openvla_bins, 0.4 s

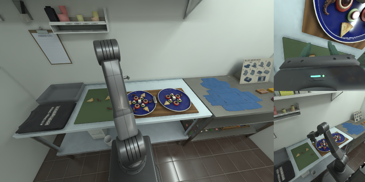R -160 6 919, 0 74 67, 47 59 -65, 58. Base. Head -7 42. Camera 718, 0 -74 -67

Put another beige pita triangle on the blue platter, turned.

44 138 133 128 134 133 135 128 128 128 128 128
